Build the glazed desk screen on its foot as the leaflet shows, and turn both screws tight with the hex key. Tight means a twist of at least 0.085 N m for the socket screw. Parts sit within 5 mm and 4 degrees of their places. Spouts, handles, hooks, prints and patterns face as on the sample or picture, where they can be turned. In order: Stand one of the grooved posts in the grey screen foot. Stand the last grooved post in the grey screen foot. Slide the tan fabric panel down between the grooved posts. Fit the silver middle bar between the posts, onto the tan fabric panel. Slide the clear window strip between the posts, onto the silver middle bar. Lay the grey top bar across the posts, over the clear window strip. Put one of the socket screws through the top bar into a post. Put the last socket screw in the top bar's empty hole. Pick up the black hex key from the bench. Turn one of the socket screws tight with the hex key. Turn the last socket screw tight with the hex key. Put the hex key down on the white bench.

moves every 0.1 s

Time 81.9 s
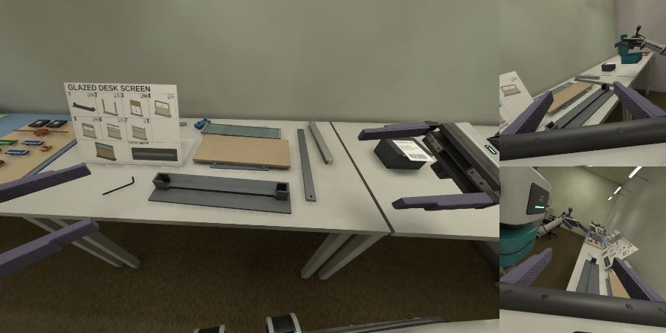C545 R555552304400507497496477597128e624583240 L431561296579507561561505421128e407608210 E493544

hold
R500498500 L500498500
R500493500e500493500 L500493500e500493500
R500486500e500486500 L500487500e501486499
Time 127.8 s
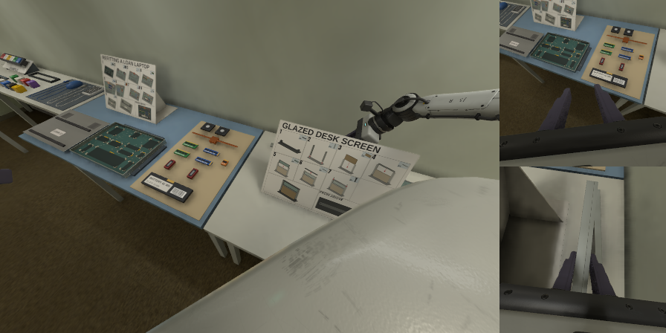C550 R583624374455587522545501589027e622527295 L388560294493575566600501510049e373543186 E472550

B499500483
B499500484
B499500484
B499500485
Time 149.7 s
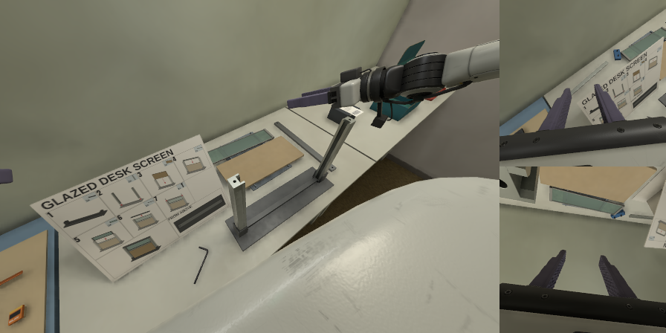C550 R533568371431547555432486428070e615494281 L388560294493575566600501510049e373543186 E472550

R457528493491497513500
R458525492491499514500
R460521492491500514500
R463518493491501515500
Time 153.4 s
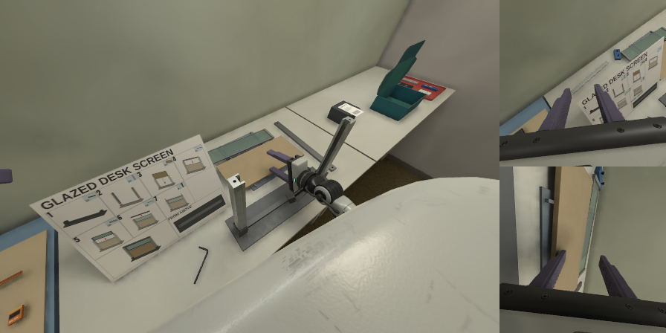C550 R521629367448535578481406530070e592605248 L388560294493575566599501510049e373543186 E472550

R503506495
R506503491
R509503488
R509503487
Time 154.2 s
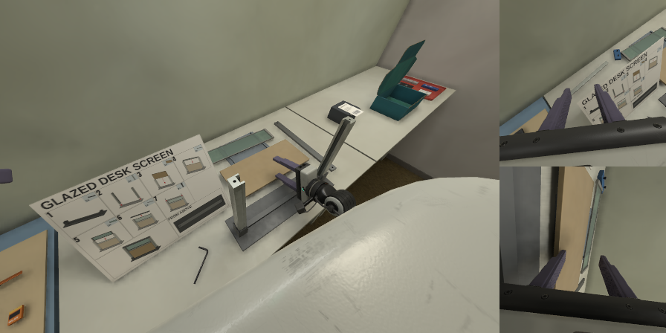C550 R527629358448535578481406530070e597601240 L388560294493575566600501510049e373543186 E472550

R510500485
R509501487
R506502491
hold
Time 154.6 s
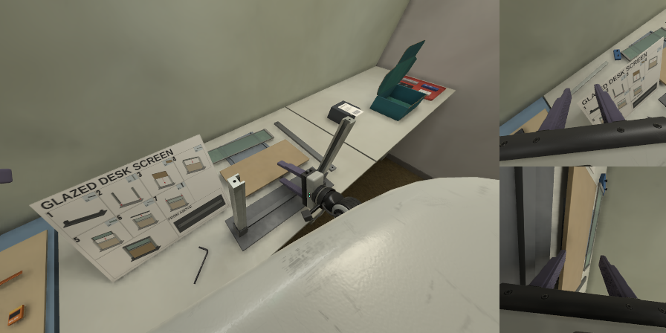C550 R530630353448535578481406530070e601596235 L388560294493575566600501510049e373543186 E472550

hold
R500500500
hold
R500501500
R500503500499500500500
R500507501
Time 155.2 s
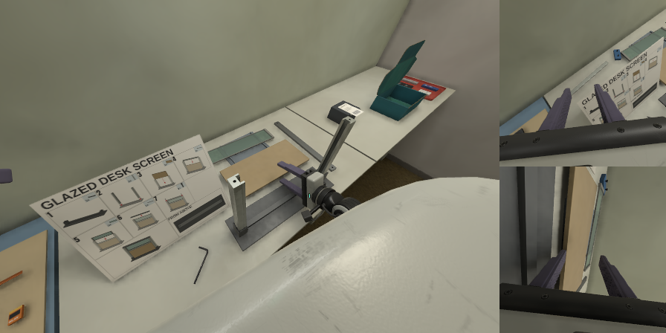C550 R530631353448535578481406530070e602596235 L388560294493575566600501510049e373543186 E472550

R498511504
R496513506
R495513507
R495509508
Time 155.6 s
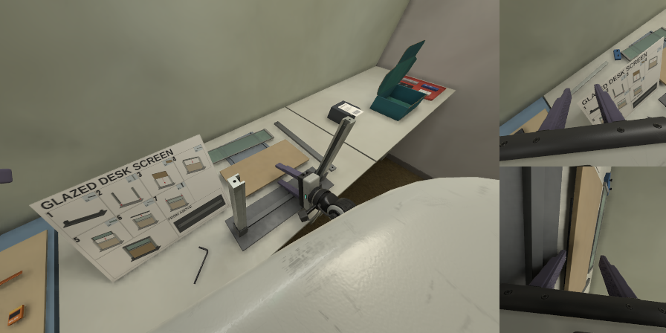C550 R529636355448536577481407530070e600598238 L388560294493575566600501510049e373543186 E472550

R494505508
R495502508
R495502508
R495503508
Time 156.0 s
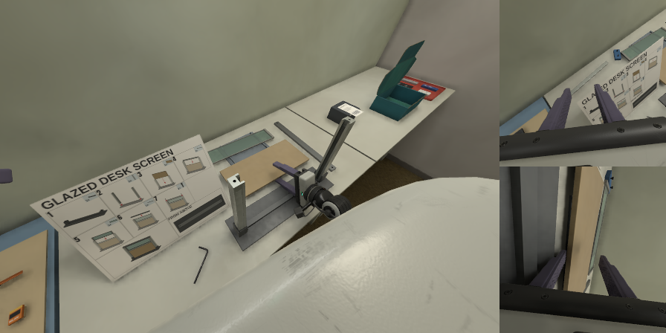C550 R526637358448536577481407530070e598601241 L388560294493575566600501510049e373543186 E472550

R497502505
R498501503
R498499502
R499495502
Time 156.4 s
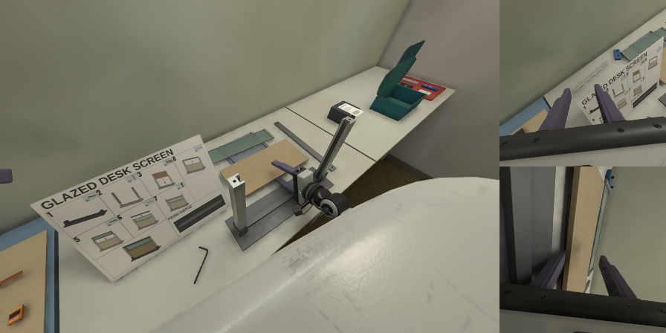C550 R526637359448537577480407531070e597602242 L388560294493575566600501510049e373543186 E472550

R500490501
R500486500
R499486501
R499488501
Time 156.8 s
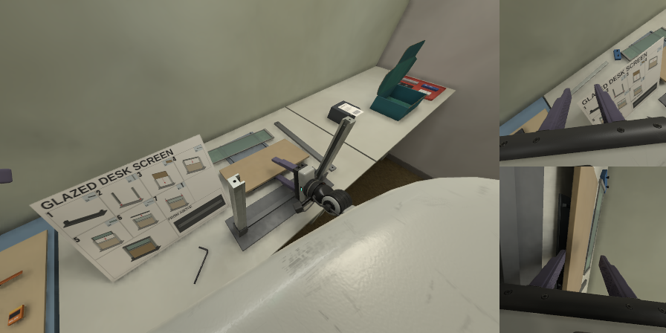C550 R525632360448536577481407531070e596602242 L388560294493575566599501510049e373543186 E472550

R499491502
R499495501
hold
hold
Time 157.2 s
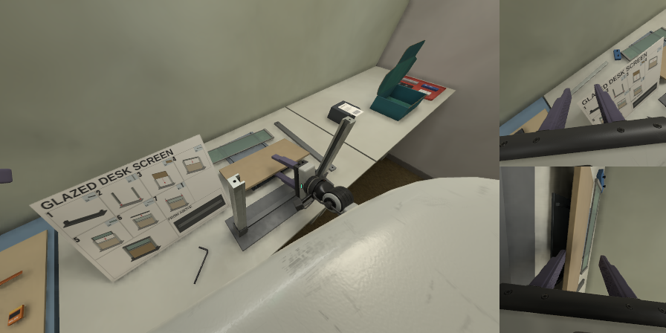C550 R525629360448536577481407531070e596602242 L388560294493575566600501510049e373543186 E472550

R500500500500500500460
R500500500500500500460
R500500500500500500460
R500500500500500500460
R500500500500500500460
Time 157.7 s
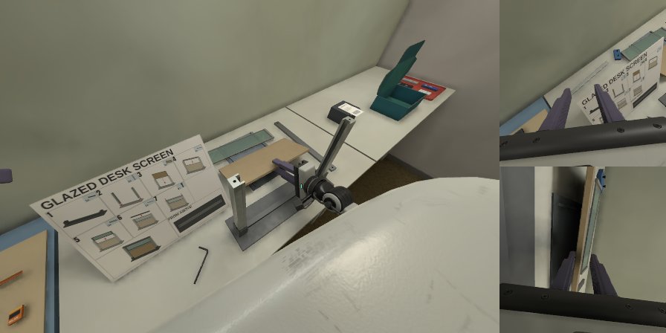C550 R525629360448536577481407531030e596602242 L388560294493575566600501510049e373543186 E472550

hold
hold
hold
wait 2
R500494500
